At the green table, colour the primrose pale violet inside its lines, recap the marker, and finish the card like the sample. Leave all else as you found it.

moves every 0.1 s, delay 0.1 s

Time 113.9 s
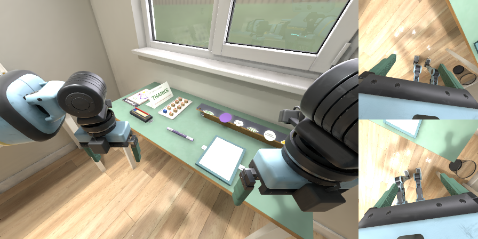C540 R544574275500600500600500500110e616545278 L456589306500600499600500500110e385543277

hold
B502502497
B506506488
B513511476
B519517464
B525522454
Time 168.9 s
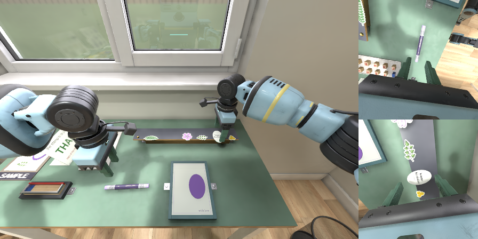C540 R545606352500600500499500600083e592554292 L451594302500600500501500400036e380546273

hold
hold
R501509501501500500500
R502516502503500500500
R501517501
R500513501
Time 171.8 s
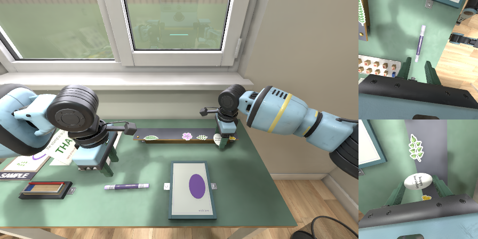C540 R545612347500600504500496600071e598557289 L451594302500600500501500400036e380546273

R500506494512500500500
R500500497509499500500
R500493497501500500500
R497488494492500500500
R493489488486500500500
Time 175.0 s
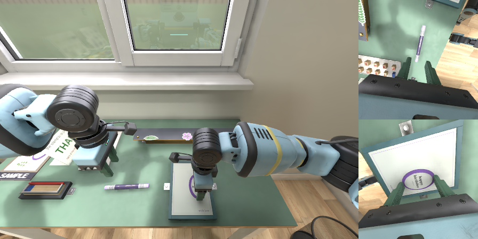C540 R518622303500600500500500600076e594566289 L451594302500600500501500400036e380546273

R500500500
hold
R500501500500500500460
R500500500500500500460
R500500500500500500460
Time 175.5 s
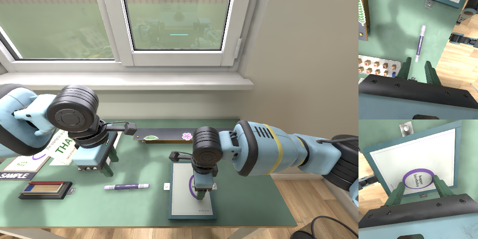C540 R518622303500600500500500600066e594565289 L451594302500600500501500400036e380546273

R500500500500500500460
R500500500500500500471
hold
hold
hold
R500502500
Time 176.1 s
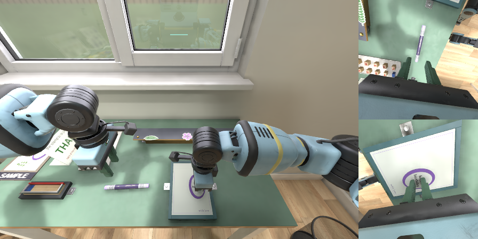C540 R518622303500600500500500600016e594565289 L451594302500600500501500400036e380546273

R500506500
R500507500
hold
hold
R501491502
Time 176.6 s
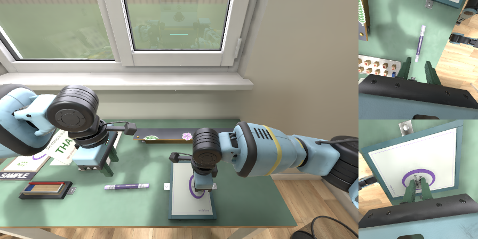C540 R518623304500600500500500600016e594566289 L451594302500600500501500400036e380546273

R504479504
R512470514
R521470523500501500524
R529478531
R532487536500501500500
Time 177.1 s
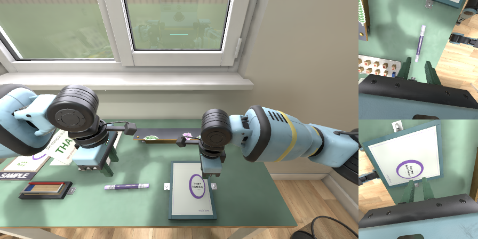C540 R525611311499600500501500600029e597560289 L451594302500600500501500400036e380546273

R534493538500502499500e515490494
R534493538
R534493538
R535493538501501500500
R534494538
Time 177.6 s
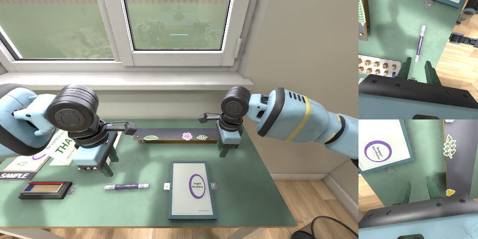C540 R543606331500600500503500600040e604555286 L451594302500600500501500400036e380546273

R534495538500501500500
R532497535500501499500
R528500531
R518504520501501500500
R508506509501501500500
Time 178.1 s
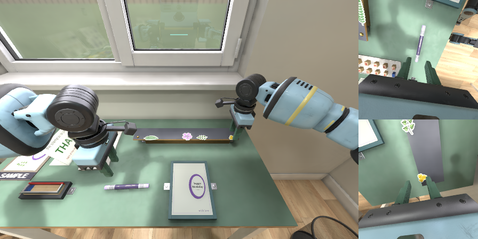C540 R560605349500600500505501600040e604553286 L451594302500600500501500400036e380546273

R502505503
hold
hold
hold
R501509501503500500500e504500498
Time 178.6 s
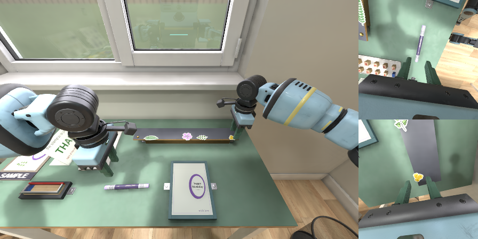C540 R560606351500600500505500600040e603554286 L451594302500600500501500400036e380546273

R501517502505500500500
R501517501
R500513501501499500500
R500507501
hold
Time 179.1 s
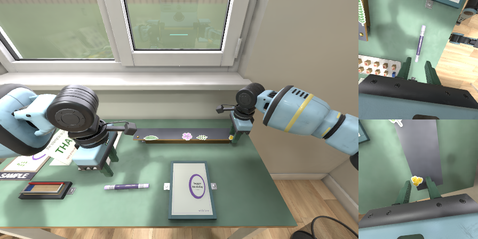C540 R561612351500600505505495600040e605556286 L451594302500600500501500400036e380546273

hold
hold
R499504500500500500497
hold
R499503499499500500497
hold
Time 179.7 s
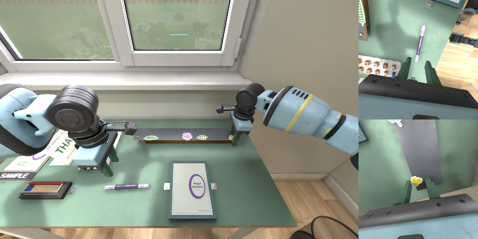C540 R561612352500600506505494600034e605556285 L451594302500600500501500400036e380546273

R499504498499500500497
hold
hold
R500504498498499500497
hold
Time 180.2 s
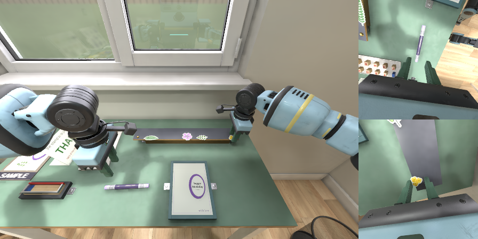C540 R561612352500600506505494600031e605556285 L451594302500600500501500400036e380546273

R500504498499500500497
hold
R500504499499500500497
hold
hold
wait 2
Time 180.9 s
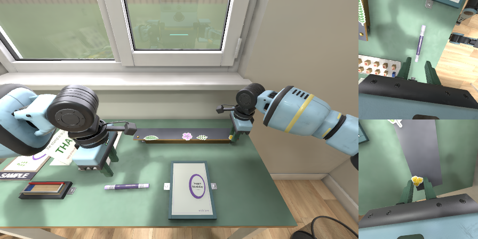C540 R561612352500600506505494600027e605556285 L451594302500600500501500400036e380546273

R500503493
R499503487500500499500
R500504489506500499500
R500504495512500499500
R500500497509500500500
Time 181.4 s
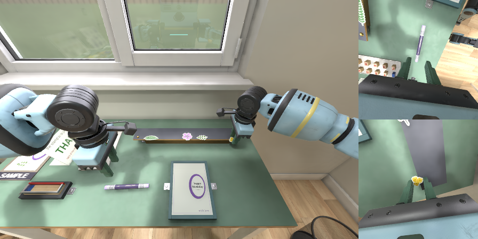C540 R561613348501599513505487599027e609557283 L451594302500600500501500400036e380546273

R500494496502500500500
R498489496493500500500
R493489493486500501500
R478492485487500501500
R464496478491500500500e482496511
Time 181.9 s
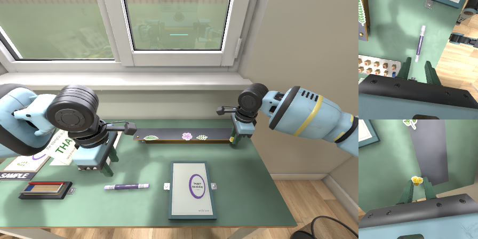C540 R558609345500600506505494600027e609556283 L451594302500600500501500400036e380546273

R456499474e483498510
R453501474e483502509
R453504474e481505509
R454504474e477505510
R454504473499500501500e475505510
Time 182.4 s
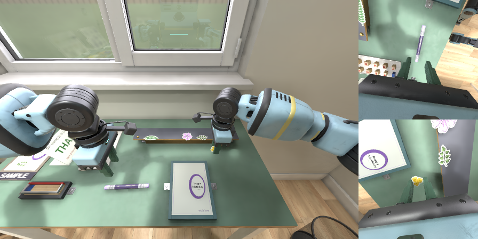C540 R534609331501600501505499600027e599556288 L451594302500600500501500400036e380546273

R453503474e473504510
R453504474e470504510
R454505475
R461513478
R470521483
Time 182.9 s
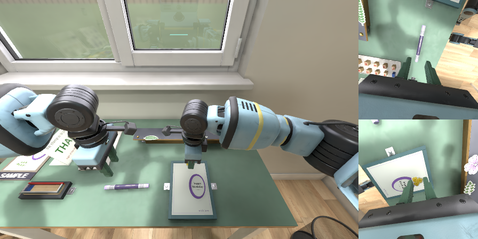C540 R510612317500600500505500600027e584558293 L451594302500600500501500400036e380546273

R483520490
R494513496
R499507500
hold
hold
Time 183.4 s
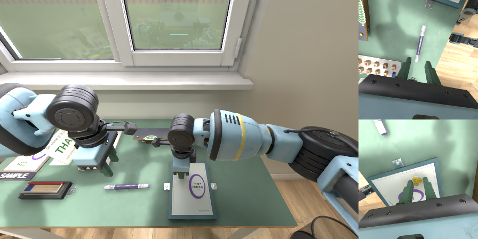C540 R503619314500600500505500600027e577563294 L451594302500600500501500400036e380546273

hold
R502505499500500500497
R504510499
R503510499500501500500
R501507500
hold
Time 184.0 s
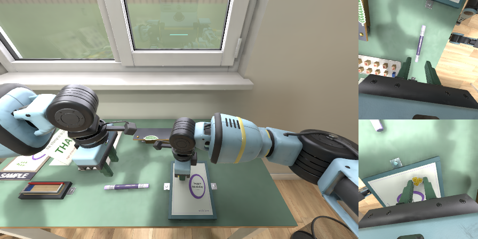C540 R504623314500600500506500600027e578565293 L451594302500600500501500400036e380546273

R500501500500500500505
hold
hold
R500497500
R500495500
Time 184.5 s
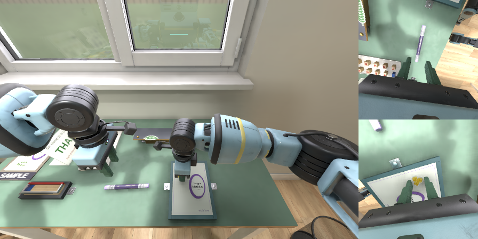C540 R504623314500600500506500600032e578565293 L451594302500600500501500400036e380546273

hold
hold
R500501500500500500469
hold
hold
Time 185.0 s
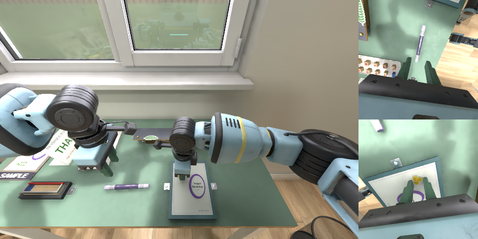C540 R504622314500600500506500600019e578565293 L451594302500600500501500400036e380546273

hold
hold
R500503500
R500506500
R500505500
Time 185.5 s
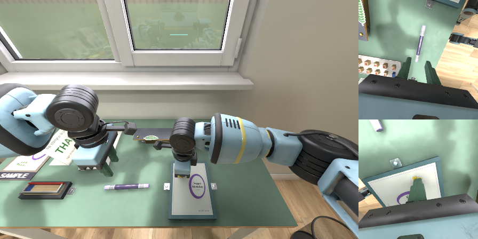C540 R504623314500600500506500600000e578565293 L451594302500600500501500400036e380546273

hold
hold
R501492501500499500500
R501479505e501485503
R502468516500498500500
R504467528500496500540
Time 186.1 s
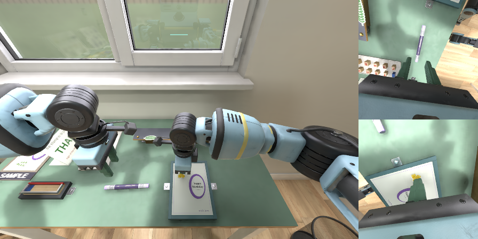C540 R505617315500600500505500600000e579563294 L451594302500600500501500400036e380546273

R506475539500495500540
R508484546500495499540
R508488548500496500540
R507489548501496500527
R507493546501495500500
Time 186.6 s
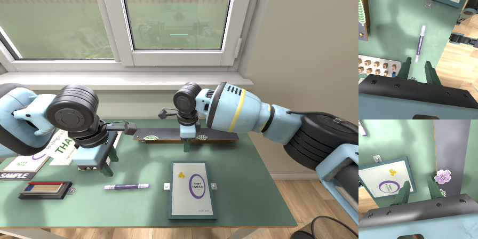C540 R508606338500600499497501600051e574555296 L451594302500600500501500400036e380546273

R506496541501495500500
R504502526
R502506512501499499500
R501506504
hold
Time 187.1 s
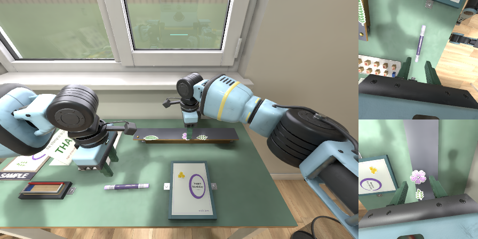C540 R511606352500600500491500600056e563553296 L451594302500600500501500400036e380546273

hold
hold
R499508499e501502499
R499516499500499501500e500506500
R499517499e501507499
R500512500500500500500
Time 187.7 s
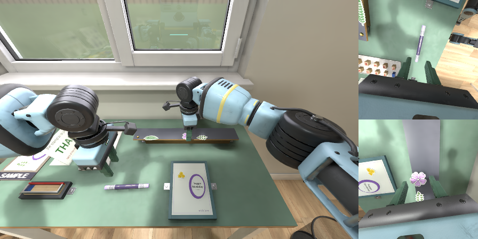C540 R510610352500600500490500600056e563555296 L451594302500600500501500400036e380546273

R500506500
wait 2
R500501500
R500499500
R500499500500500500497
hold
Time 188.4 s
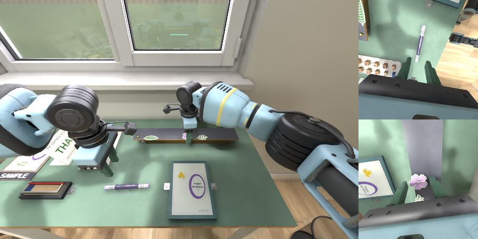C540 R510612352500600500490500600056e563556296 L451594302500600500501500400036e380546273

hold
R500500500499500500497
hold
R500500500500500500497
hold
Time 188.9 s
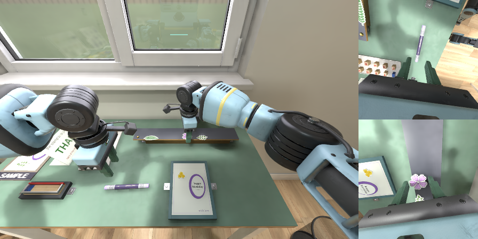C540 R510612352500600500490500600047e563556296 L451594302500600500501500400036e380546273

R500500500500500500497
hold
R500500501500500500497
hold
hold
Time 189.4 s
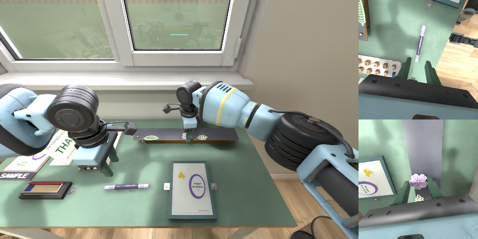C540 R510612352500600500490500600045e563556296 L451594302500600500501500400036e380546273

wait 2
R500500497
R500499494
R501495495
R500490497
R499484492
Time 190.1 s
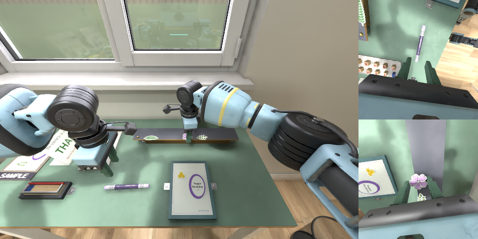C540 R510610351500600500490500600044e565556296 L451594302500600500501500400036e380546273

R497482482
R496489465
R494500451e527502497
R494507444e526505496
R493508443e520508496
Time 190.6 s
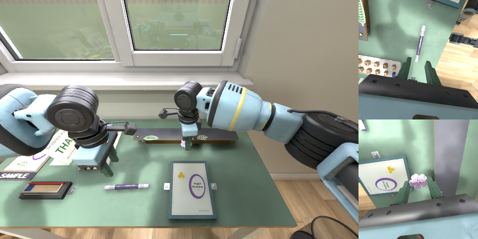C540 R508606334500600501490499600044e574554296 L451594302500600500501500400036e380546273

R493510443499501500500e513509497
R493512445
R494519452
R495525463
R497522479
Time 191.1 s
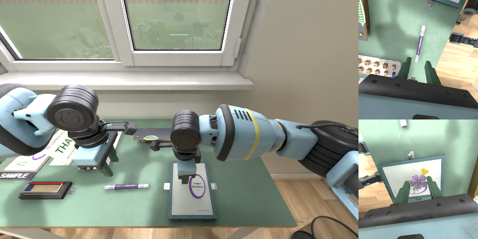C540 R505613306500600501491499600044e581559294 L451594302500600500501500400036e380546273

R498514492
R500508499
R500503500
R500500500500500501500
R500500500
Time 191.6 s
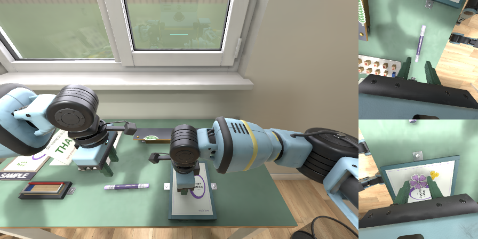C540 R505619302500600500491500600044e581564293 L451594302500600500501500400036e380546273

hold
hold
R501505500500500500497
R502510500
R502510500
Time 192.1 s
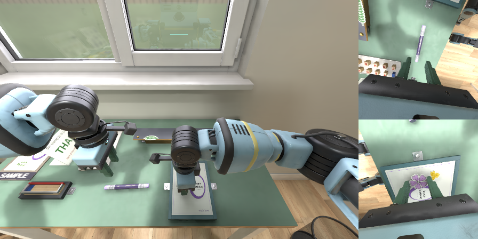C540 R505620302500600500491500600044e581564293 L451594302500600500501500400036e380546273

R501506500
R500503500500499499500
R500502500500499499505
R500500500500500500500
R500500500
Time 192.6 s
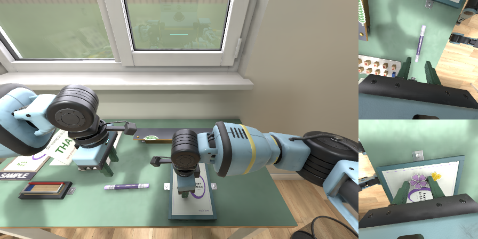C540 R505623302500600500490500600049e581566293 L451594302500600500501500400036e380546273

hold
R500500500
R500496500
R500494500
hold
hold
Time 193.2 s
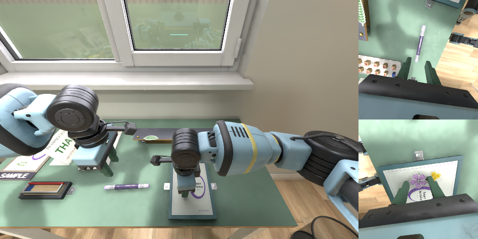C540 R505622302500600500491500600049e581565293 L451594302500600500501500400036e380546273

R500501501500500500465
hold
R500500500
hold
hold
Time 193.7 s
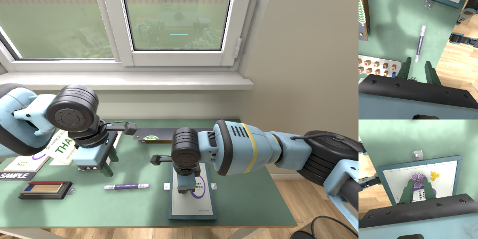C540 R505622302500600500491500600018e581565293 L451594302500600500501500400036e380546273

hold
R500501500
R500504500
R500506500
R500504500
hold
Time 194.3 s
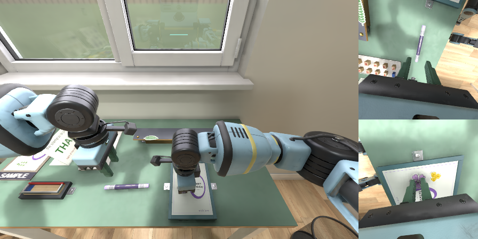C540 R505622303500600500491500600014e581566293 L451594302500600500501500400036e380546273

hold
R501490501
R502477505500501500500e502485503
R508469517500502500500e505479503
R514470530500503500526e509481501
